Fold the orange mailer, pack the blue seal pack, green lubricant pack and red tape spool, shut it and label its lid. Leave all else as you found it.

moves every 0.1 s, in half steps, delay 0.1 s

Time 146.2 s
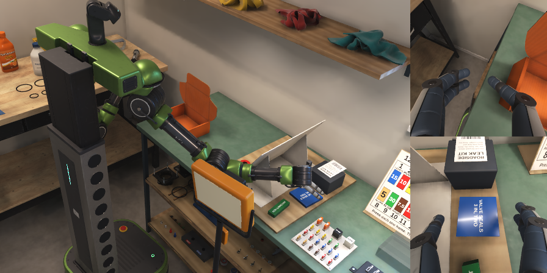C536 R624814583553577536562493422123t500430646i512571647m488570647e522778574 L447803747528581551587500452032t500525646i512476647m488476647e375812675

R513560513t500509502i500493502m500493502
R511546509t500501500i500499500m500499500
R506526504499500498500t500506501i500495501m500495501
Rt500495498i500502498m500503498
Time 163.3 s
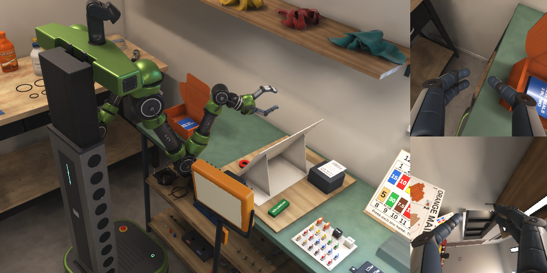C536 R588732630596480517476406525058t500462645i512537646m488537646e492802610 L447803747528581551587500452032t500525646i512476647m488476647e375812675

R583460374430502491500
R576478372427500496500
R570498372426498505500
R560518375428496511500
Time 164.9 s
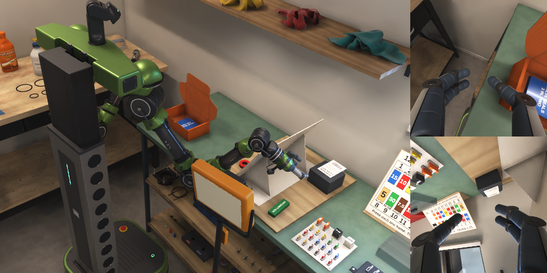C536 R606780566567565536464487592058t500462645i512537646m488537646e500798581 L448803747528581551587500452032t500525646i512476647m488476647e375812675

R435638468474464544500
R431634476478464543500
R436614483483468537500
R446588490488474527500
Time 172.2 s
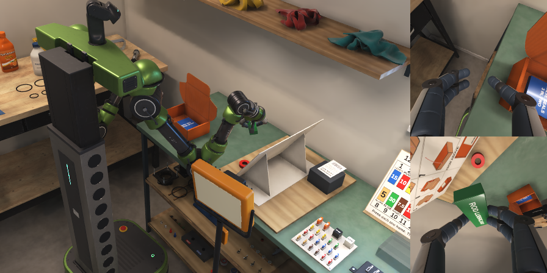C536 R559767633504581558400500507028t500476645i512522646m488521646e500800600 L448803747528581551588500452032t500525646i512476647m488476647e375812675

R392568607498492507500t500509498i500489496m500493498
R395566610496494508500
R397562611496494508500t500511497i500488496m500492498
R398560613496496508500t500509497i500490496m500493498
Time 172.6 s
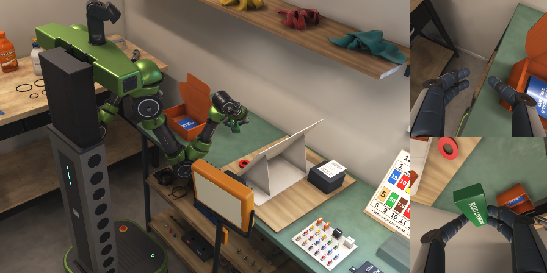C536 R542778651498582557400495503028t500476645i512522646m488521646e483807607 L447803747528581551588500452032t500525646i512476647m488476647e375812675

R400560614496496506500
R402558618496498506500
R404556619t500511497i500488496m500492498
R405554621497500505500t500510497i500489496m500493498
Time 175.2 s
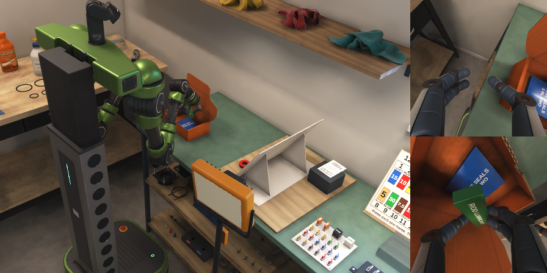C536 R493807718491587549401487504028t500476645i512521646m488521646e461807624 L447803748528581551587500452032t500525646i512476647m488476647e375812675

R499572492
R498576494
R499568496
R499554498t500507498i500492497m500495499
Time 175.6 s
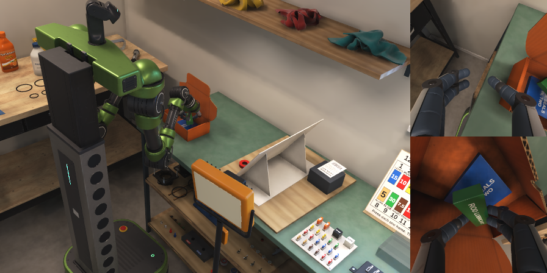C536 R493819717491587549401487504028t500476645i512521646m488521646e459809618 L447803747528581551587500452032t500525646i512476647m488476647e375812675

R499534498t500502499i500497499m500498499
Rt500499500i500501500m500501500
Rt500498500i500502500m500502500
Rt500497500i500503500m500504501
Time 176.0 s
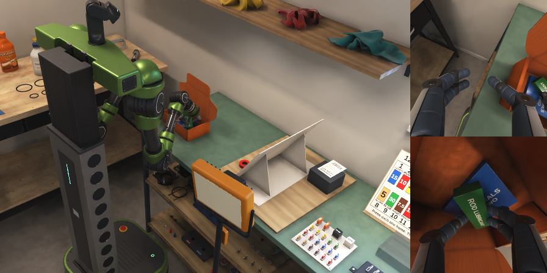C536 R493823717491586549401487504031t500474645i512523646m488521646e459810616 L447803747528581551587500452032t500525646i512476647m488476647e375812675

Rt500496500i500504500m500505501
Rt500495500i500507500m500511501
Ri500506501m500511501
Rm500510501
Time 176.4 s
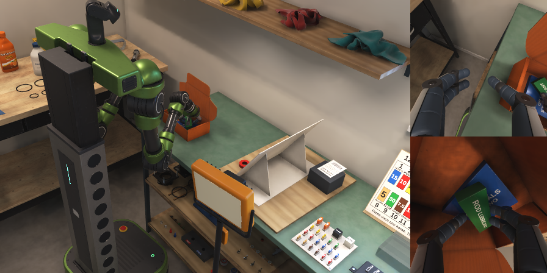C536 R493823717491587549401487504042t500470645i512529646m488530646e459810616 L447803747528581551587500452032t500525646i512476647m488476647e375812675

Rm500503500
Rt500497501m500499500
Rt500496501
Rm500498500
Rt500496501
hold
Rt500496501
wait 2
R499474496
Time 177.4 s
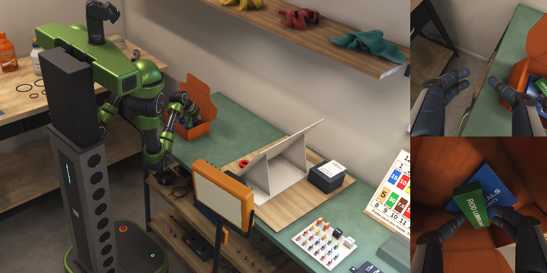C536 R493823717491587549401487504046t500468646i512531647m488532647e459810616 L447803747528581551587500452032t500525646i512476647m488476647e375812675

R499448498t500497500
R499422498t500499500
R503416495502502506500t500497499i500505500m500504500
R517434475513510527500t500489500i500514500m500512500
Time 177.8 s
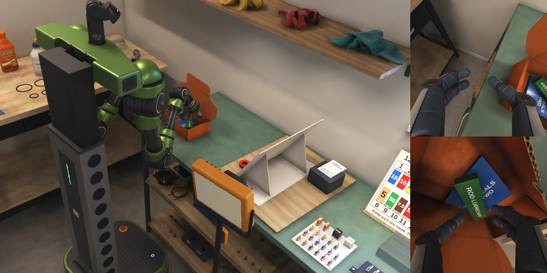C536 R493814717490587549401487505050t500465646i512532647m488532647e460809620 L447803748528581551587500452032t500525646i512476647m488476647e375812675

R533454453526522555500t500487500i500515500m500515500
R543462431537530574500m500511500
R546458420544534583500
R540442416546536584500
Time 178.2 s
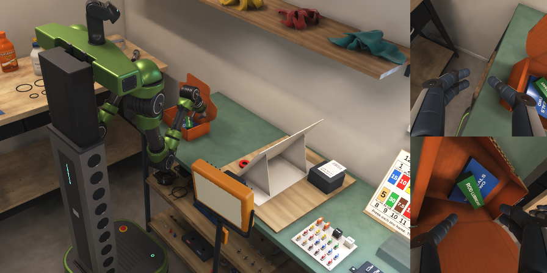C536 R499806709471570565413452513076t500452646i512546647m488546647e464810615 L447803748528581551587500452032t500525646i512476647m488476647e375812675

R533430414548538583500
R524418412548540583500
R518412412547542581500
R515410415546544582500
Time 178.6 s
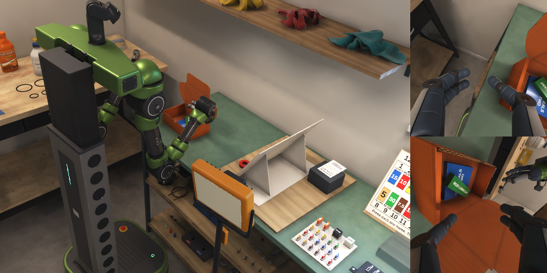C536 R504793695464533587448416511077t500452646i512546647m488547647e462812603 L447803747528581551587500452032t500525646i512476647m488476647e375812675

R513412422542544583500
R516424434535548583500
R521438447529552583500
R526464464518556582500
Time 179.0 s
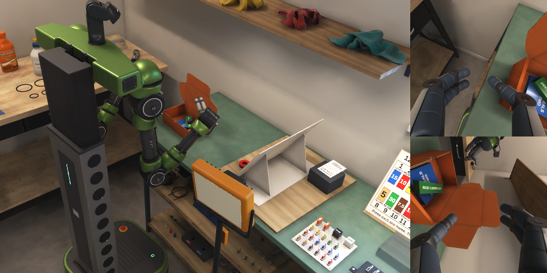C536 R507780684483501598493400500077t500452646i512546647m488547647e454812596 L447803747528581551587500452032t500525646i512476647m488476647e375812675

R533488479511560580500
R544514492503564579500
R552536498496568577500
R559554500488572573500
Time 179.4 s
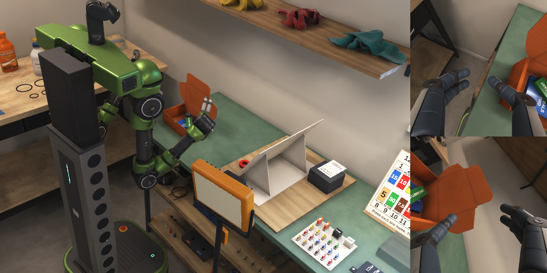C536 R515780682519498598536407491077t500452646i512546647m488547647e447812592 L447803747528581551587500452032t500525646i512476647m488476647e375812675

R565568498484576568500
R568574490482580562500
R570576483484584560500
R571572473486588555500
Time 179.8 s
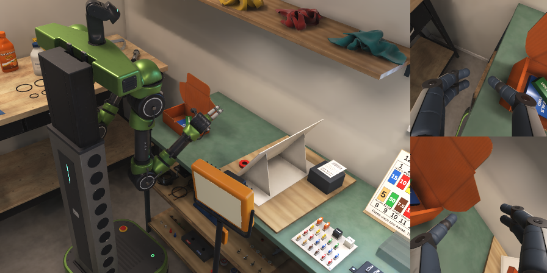C536 R527792681556520581561424477077t500452646i512546647m488547647e446812590 L447803747528581551587500452032t500525646i512476647m488476647e375812675

R572566464489590552500
R569556454495592550500
R567548447501592548500
R562538440506594544500
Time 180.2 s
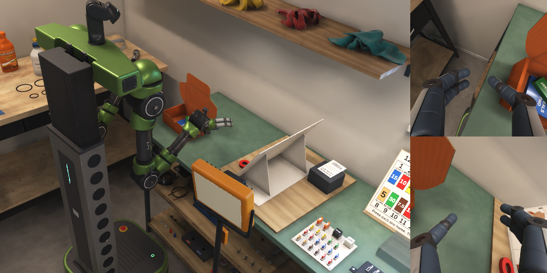C536 R539802674579543544562441448077t500452646i512546647m488547647e449812592 L447803747528581551587500452032t500525646i512476647m488476647e375812675

R557532437512594542500
R552526433515594541500
R547522432522594541500
R541516432526594540500
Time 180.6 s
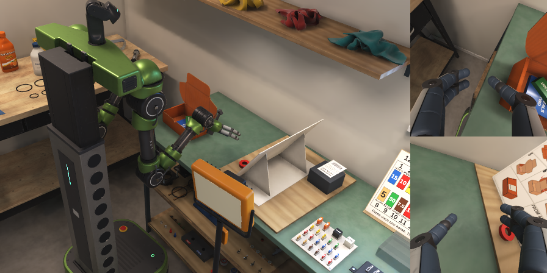C536 R548808663579561506538458417077t500452646i512546647m488547647e455812597 L447803747528581551587500452032t500525646i512476647m488476647e375812675

R535514434529592539500
R532508435531590538500
R530506436534590539500
R526500437538590538500
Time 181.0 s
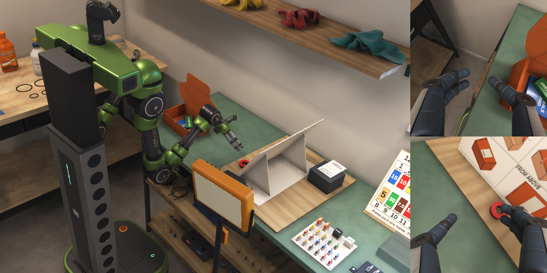C536 R554810652560578481498478402077t500452646i512546647m488547647e463812603 L447803747528581551587500452032t500525646i512476647m488476647e375812675

R525498439540590538500
R523492442541588537500
R524488446543584534500
R521486453537572530500
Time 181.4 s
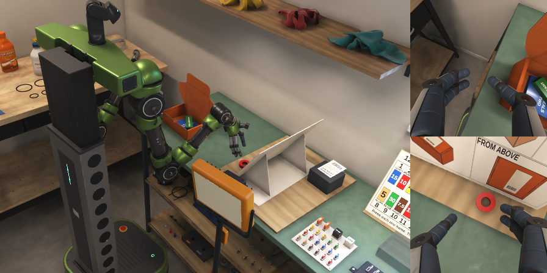C536 R558810642530593478453495412077t500452646i512546647m488547647e472810606 L447803747528581551587500452032t500525646i512476647m488476647e375812675

R515486463530558522500
R507490477519536515500
hold
R499496496
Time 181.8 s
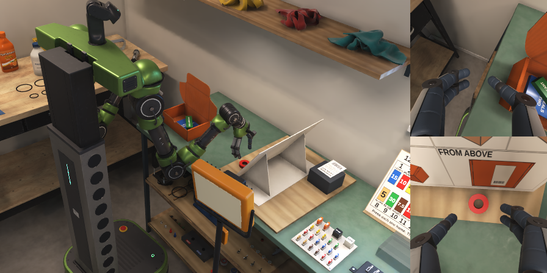C536 R559809638515598486432500426077t500452646i512546647m488547647e477808606 L447803747528581551587500452032t500525646i512476647m488476647e375812675

hold
hold
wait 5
R501524496
R506548492
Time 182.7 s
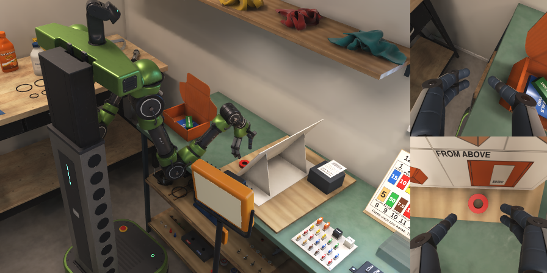C536 R559809638515598486432500427077t500452646i512546647m488547647e477808606 L447803747528581551587500452032t500525646i512476647m488476647e375812675

R509570489
R511572488
R509564489
R508550491
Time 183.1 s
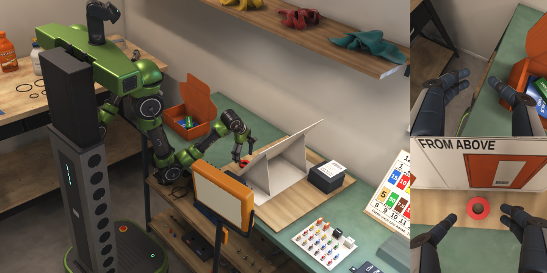C536 R561819636515598486432500427077t500452646i512546647m488547647e472810603 L447803747528581551587500452032t500525646i512476647m488476647e375812675

R503532495
hold
R499504498
Rt500503500i500496500m500496500
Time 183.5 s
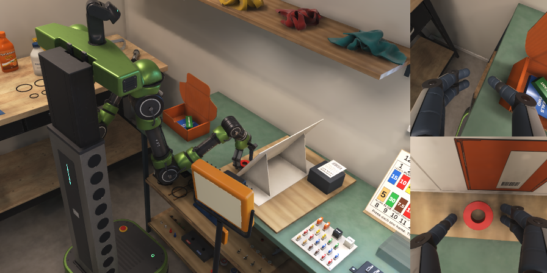C536 R562825635515598486432500427077t500452646i512546647m488547647e471810602 L447803747528581551587500452032t500525646i512476647m488476647e375812675

Rt500511500i500488500m500488500
Rt500511500
Rt500511500i500488500m500488500
Rt500511500i500494500m500488500
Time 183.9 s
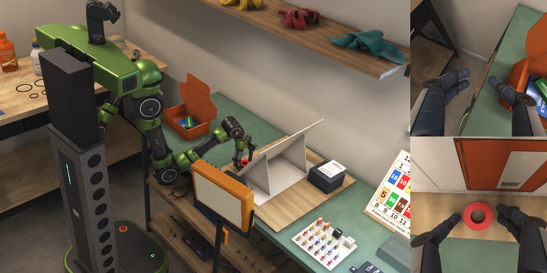C536 R562825635515598486432500427058t500462646i512536647m488538647e471810602 L447803747528581551587500452032t500525646i512476647m488476647e375812675

Rt500505500i500495500m500495500
Rt500505500i500495500m500495500
Rt500504499i500497499m500497499
Rt500511497i500493498m500492498
Rt500517495i500488497m500487497
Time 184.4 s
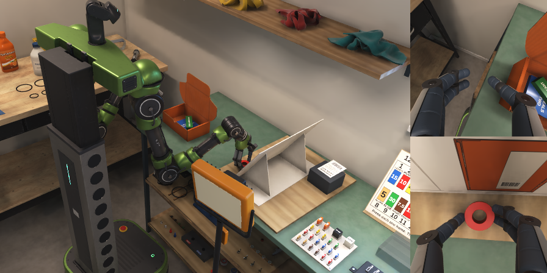C536 R562825635515598486432500427047t500468646i512532647m488533647e471810602 L447803747528581551587500452032t500525646i512476647m488476647e375812675

Rt500517495i500486497m500486497
Rm500485497
hold
hold
R496486501
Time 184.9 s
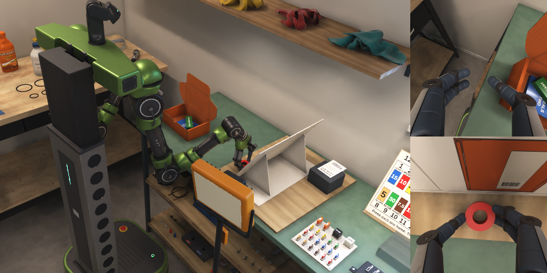C536 R562825635515598486432500427045t500470645i512532647m488533647e471810602 L447803747528581551587500452032t500525646i512476647m488476647e375812675

R495472504
R492450507
R488436508
R486426509
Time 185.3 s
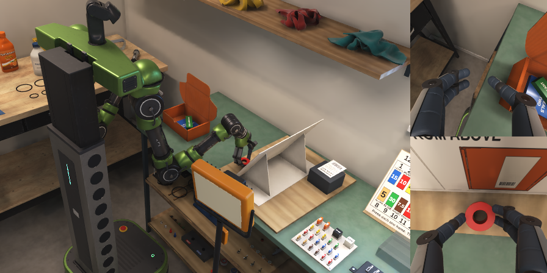C536 R561819636515598486432500427045t500470645i512532647m488533647e473810603 L447803747528581551587500452032t500525646i512476647m488476647e375812675

R480424515500498500500
R452438541499486498500
R417454569498470494500
R389466593499454492500
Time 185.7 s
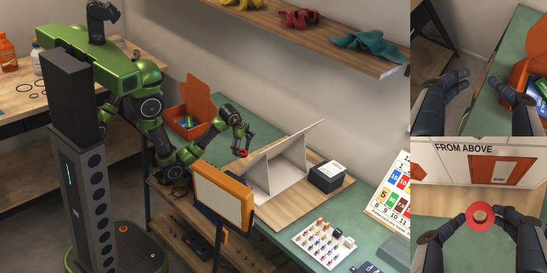C536 R555808642517598487437501422045t500470645i512532647m488533647e475809606 L448803747528581551587500452032t500525646i512476647m488476647e375812675

R378470603499444492500
R376472605501438491500
R379474607502434493500
R379478607500432494500
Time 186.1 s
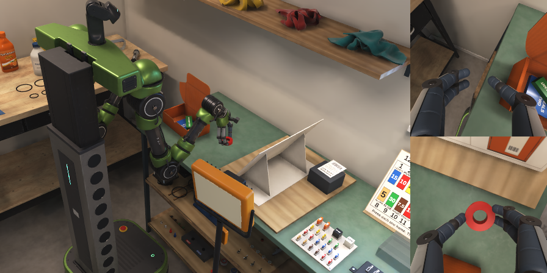C536 R536803659526596493465503406045t500470645i512532647m488533647e467811607 L447803747528581551588500452032t500525646i512476647m488476647e375812675

R380480608501430496500
R380484610499430496500
R383486612499430496500
R383490614497430499500
